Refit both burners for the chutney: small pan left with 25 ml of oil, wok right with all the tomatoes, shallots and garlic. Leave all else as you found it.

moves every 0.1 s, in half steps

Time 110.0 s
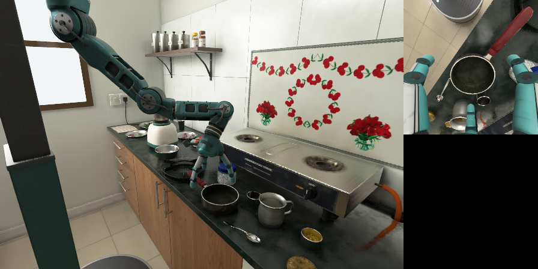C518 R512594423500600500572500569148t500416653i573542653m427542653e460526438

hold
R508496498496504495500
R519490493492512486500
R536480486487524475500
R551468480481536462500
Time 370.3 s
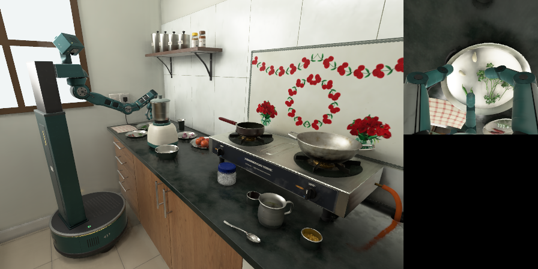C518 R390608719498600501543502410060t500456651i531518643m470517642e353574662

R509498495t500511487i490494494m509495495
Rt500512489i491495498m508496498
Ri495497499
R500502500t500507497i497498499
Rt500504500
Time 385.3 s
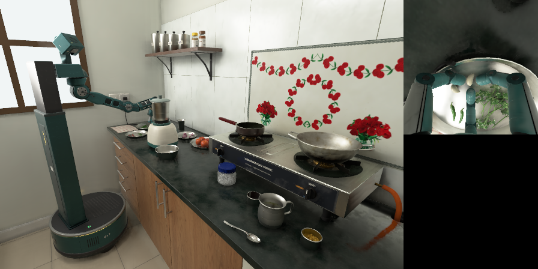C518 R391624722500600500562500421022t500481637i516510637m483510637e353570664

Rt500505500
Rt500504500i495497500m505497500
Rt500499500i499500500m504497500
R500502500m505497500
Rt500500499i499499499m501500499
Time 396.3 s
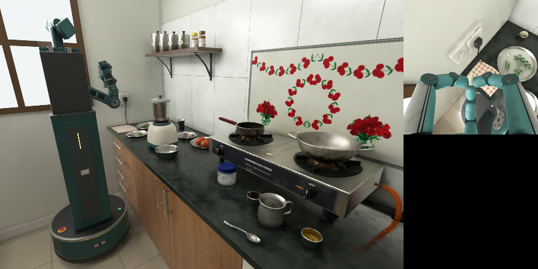C518 R318532686503579561571541443006t500487636i511506636m492504635e336559645

Ri493492493m501498499 B463500501
Ri493492493m501498499 B459500501
Ri493492493m501498499 B456500501
Ri493492493m500498499 B453500500
Ri493492493m500498499 B449500501
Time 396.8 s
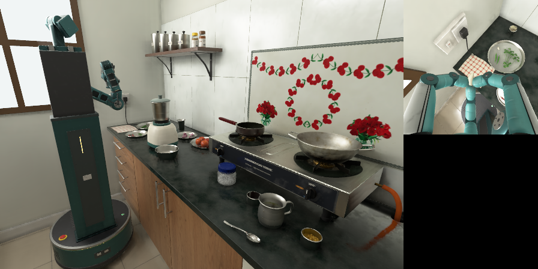C518 R331532668503579561571541443006t500487636i511506636m492504635e349559628

Ri493492493m500498499 B446500501
Ri493492493m500498499 B443500501
Ri493492493m500498499 B440500501
Ri493492494m500498500 B437500501
Ri493492493m500498500 B435500501
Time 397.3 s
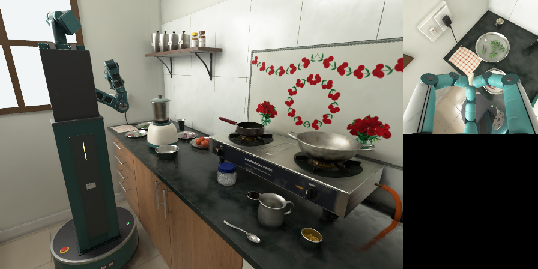C518 R349532643502579561571541443006t500487636i511506636m492505635e367559603

Ri493492493m500498500 B433500501
Ri493492493m501498499 B431500501
Ri493492493m501498499 B429500501
Ri493492493m500498499 B428500501
Ri493492493m500498499 B426500501
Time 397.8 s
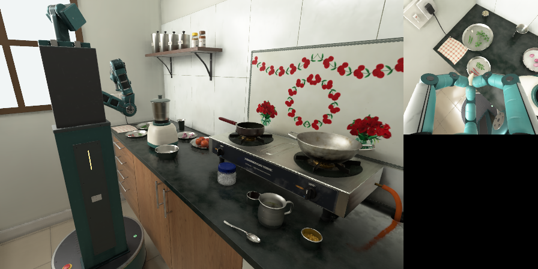C518 R371532613502579561571541443006t500487636i511506636m492504635e389559573

Ri493492493m500498499 B425500501
Ri493492493m500498500 B424500501
Ri493492493m500498500 B424500501
Ri493492493m500498500 B424500501
Ri493492493m500498499 B424500501
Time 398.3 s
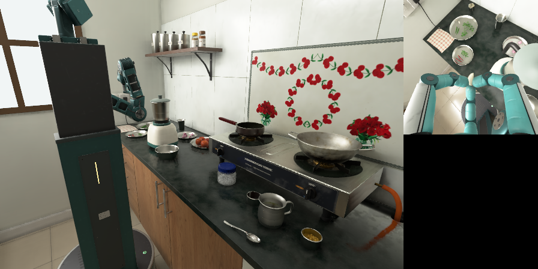C518 R395532580502579561571542444006t500487636i511506636m492505636e414559540

Ri493492493m500498499 B423500501
Ri493492493m500498499 B423500501
Ri493492493m500498500 B425500501
Ri493492493m500498500 B426500502
Ri493492493m500498500 B426500502
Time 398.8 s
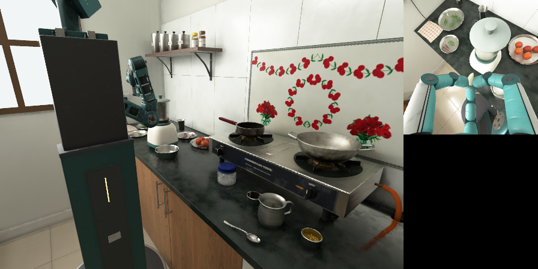C518 R420532547502579561572542444006t500487636i511506636m492505636e438559508

Ri493492493m500498499 B427500501
Ri493492493m500498499 B429500501
Ri493492493m500498499 B431500501
Ri493492493m500498500 B432500501
Ri493492493m500498500 B434500501
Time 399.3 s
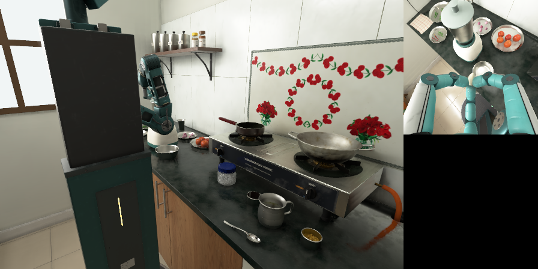C518 R442532517501579561572542444006t500487636i511506636m492505635e461559477

Ri493492493m500498500 B437500501
Ri493492493m500498500 B440500501
Ri493492493m500498500 B443500501
Ri493492493m500498499 B446500501
Ri493492493m500498499 B449500501
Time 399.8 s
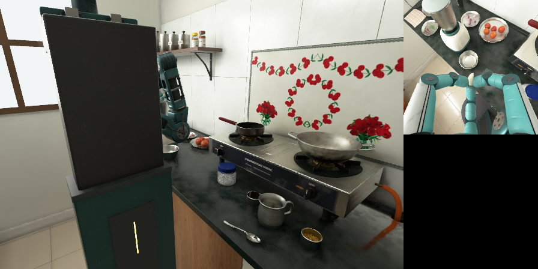C518 R461532492501579561572542445006t500487636i511506636m492505636e480559452

Ri493492493m500498499 B452500500
Ri493492493m500498500 B455500500
Ri493492493m500498500 B458500501
Ri493492493m500498500 B462500501
Ri493492493m500498500 B467500501
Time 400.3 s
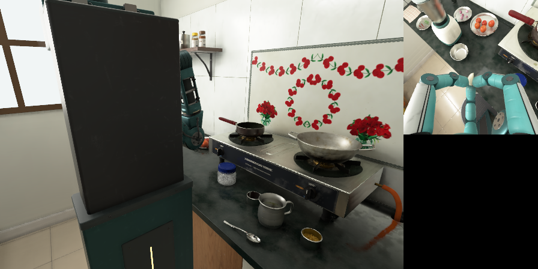C518 R476532473501579561572542445006t500487636i511506636m492505636e494559434

Ri493492493m500498500 B471500500
R497500503i493492493m500498499 B474500500
Ri493492493m500498499 B478500500
Ri493492493m500498499 B482500500
Ri493492493m500498500 B487500500
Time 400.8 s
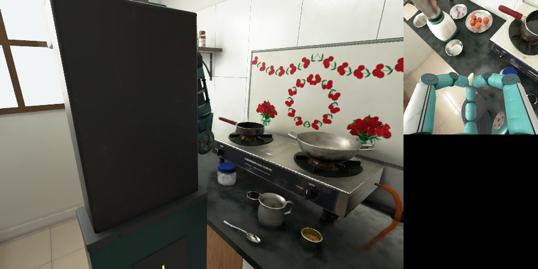C518 R484532462501579561572542445006t500487636i511506636m492505635e502559423

Ri493492493m500498500 B491500500
Ri493492493m500498500 B495500500
Ri493492493m500498500
Ri493492493m500498499
Ri493492493m500498499
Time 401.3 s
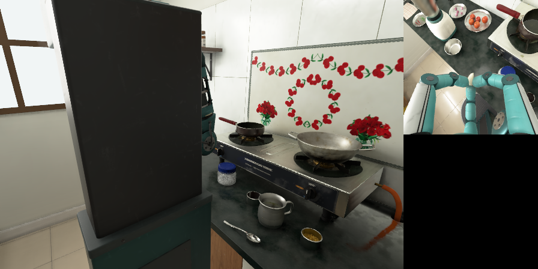C518 R485532461501579561572542445006t500487636i511506636m492505636e504559421

Ri493492493m500498499
Ri493492493m500498500
Ri493492493m500498500
Ri493492493m500498500
Ri493492493m500498500
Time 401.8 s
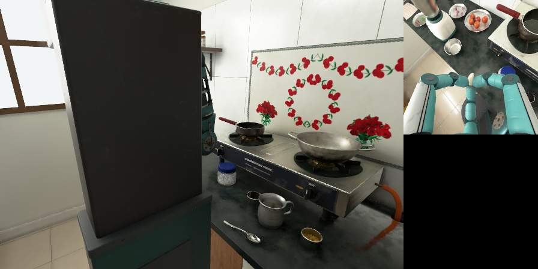C518 R485532461501579561572542445006t500487636i511506636m492505636e504559421

Ri493492493m500498500
Ri493492493m500498499
R512502497500504500500i493492493m500498499
R533506491502512501500i493492493m500498499
R556510485505522503500i493492493m500498500
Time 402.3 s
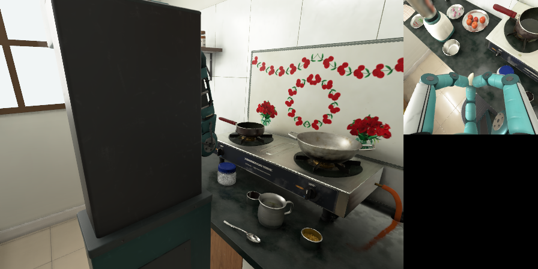C518 R488532460503579561570542442006t500487636i511506636m492505635e505560419

R577514479505532505500i493492493m500498500
R589516476508536506500i493492493m500498500
R593518475508536506500i493492493m500498500
R593518475507536504500i493492493m500498499
R593516475505538505500i493492493m500498499
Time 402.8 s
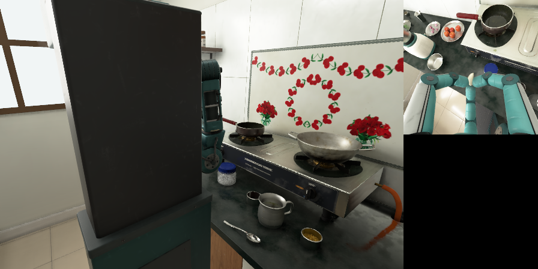C518 R512537454518575563547550427006t500487636i511506636m492505636e507568404

R591516475505538505500i493492493m500498499
R591516477507538504500i493492493m500498500
R591516477507538504500i493492493m500498500
R591516477507538504500i493492493m500498500
R593516477507536504500i493492493m500498500
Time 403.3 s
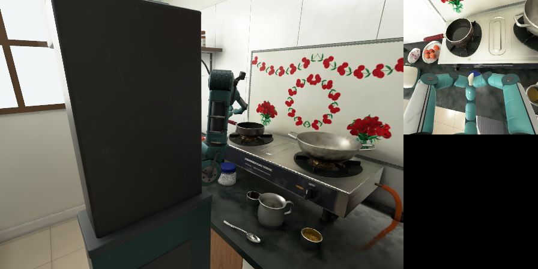C518 R537541447536573558517556419006t500487636i511506636m492505636e506573395

R591518477507536504500i493492493m500498499
R593516477507538502500i493492493m500498499
R591516477507538502500i493492493m500498499
R591516477507538504500i493492493m499498500
R592516479507538504500i493492493m499498500
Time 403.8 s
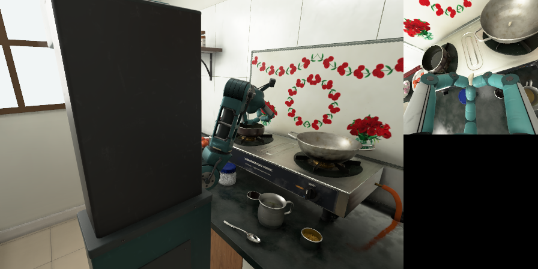C518 R563546441550572548486561422006t500487636i511506636m492505635e505575391

R592516479507538504500i493492493m499498500
R592514479507536504500i493492493m500498500
R592514479507536504500i493492493m500497500
R592514479507538504500i493492493m500497500
R588514482507536504500i493492493m500498500
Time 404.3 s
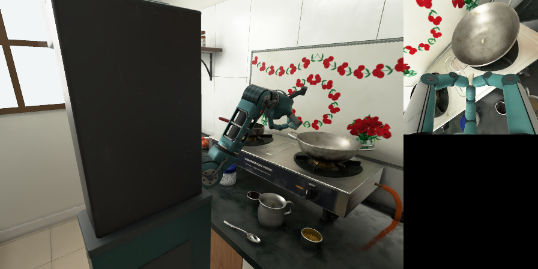C518 R588550434560573533458564436006t500487636i511506636m492504636e508572392

R581512484505532503500i493492493m499498499
R567508488504528501500i493492493m499498499
R550506493504522501500i493492493m499498499
R534504495504514501500i493493493m500497500
R520502497502508499500i493493493m500497500
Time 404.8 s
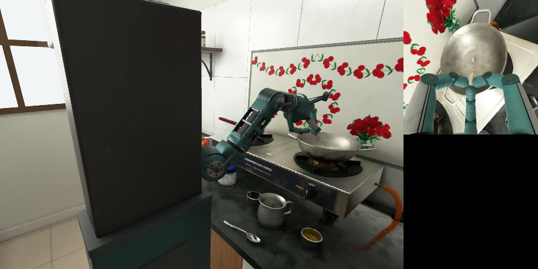C518 R605553430564573522443565449006t500487636i510506636m492505635e512567394

R510500497i493493493m500497500
R504498501500502500500i493492493m499498500
R501498502t500503498i495495496m499499500
Ri495495496m499499500
Ri495495496m499499500
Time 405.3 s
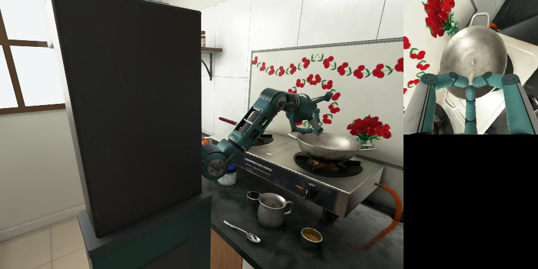C518 R606553430565573521442565451007t500487636i511506636m492505636e512567395

R507502502499500504500t500505497i495494495m499498500
R521506509497500511500i495495495m499498500
R539510514495500520500i495495495m499498500
R553516521493500529500t500504497i495494495m499498500
R556526522492502531500i495494495m500498500
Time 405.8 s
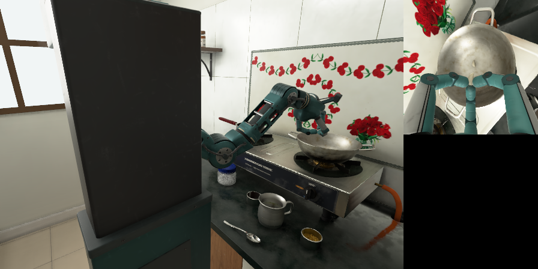C518 R613556433553583518434554449007t500487636i511506636m492505636e519556397

R551536519493502527500t500505496i494494494m501498499
R544544517494500522500t500506496i493493493m502497498
R533556514495500514500i493493493m501497498
R523568510t500505497i493493494m501497499
R516568506500500500500i493493494m500498499
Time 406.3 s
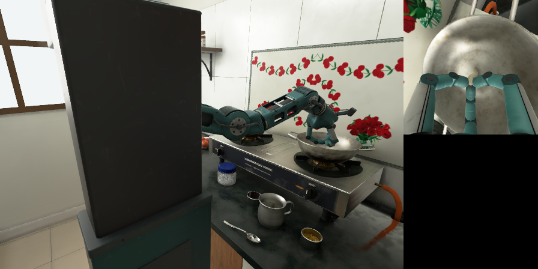C518 R624570437538592513425539447006t500487636i511506636m493504635e527537400

R511552503i493493494m500498499
R507534502i494493494m500498500
R502520501t500503498i495495496m498499501
R501510502i495495496m498499501
R500506500t500504498i495495496m499499500
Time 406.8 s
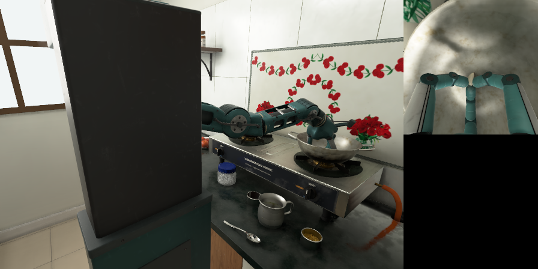C518 R625578437539591513425539447006t500487636i510506636m492505636e527536400

Rt500505497i495494495m500498499
Rt500506497i494494495m501497499
Ri494493495m502497499
Rt500505497i494493495m501497499
Ri494493494m501497499
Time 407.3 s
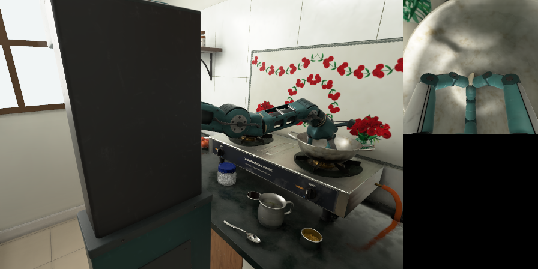C518 R625578437539591513425540447006t500487636i510506636m493504635e527536400

Ri494494495m501498499
Rt500502499i497497498m500499500
R500504500t500499500i500500501
R500502500i501501500m499501500
R498500501t500498500i502501500m498501500
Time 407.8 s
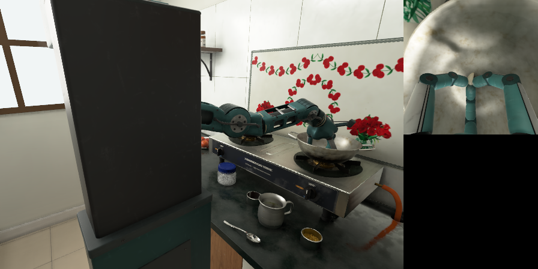C518 R625578437539591513425539447007t500486636i511506636m492504636e527536400

R495482497t500498500i502501500m497502500
R491456496t500496500i504502500m496502500
R481426491t500493500i506504500m491505500
R469408486t500495500
R456404475499500498500m494504501
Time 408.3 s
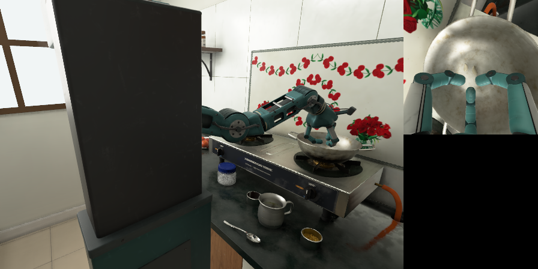C518 R621564435539591513425540447022t500479636i517510636m485509635e526540399

R447408465
R436420455498498499500
R431428450498498499500
R427436445498498499500
R425436446497498497500
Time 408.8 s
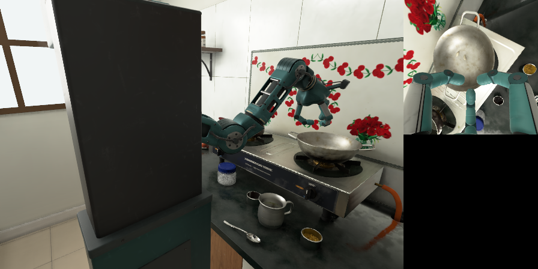C518 R605543424542590513427542446026t500479636i518511636m482510636e524547395

R425438444
R425438446498500499500
R425436446497498497500
R425436446
R435444451498498499500
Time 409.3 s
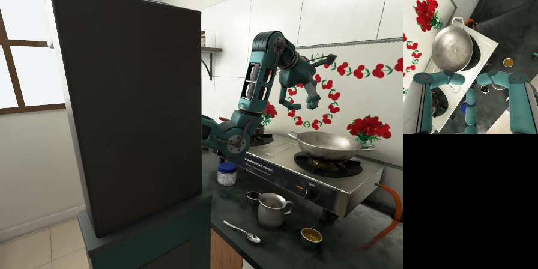C518 R585526409546588512430544444026t500479636i518511636m482510636e526546389

R446454461
R466470474500500500500
hold
hold
hold
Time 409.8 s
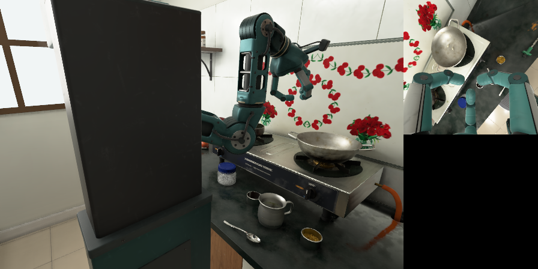C518 R577520404547588512430545444026t500479636i518511636m482510636e528542386

hold
B501500500
B505500500
B509500500
B513500500
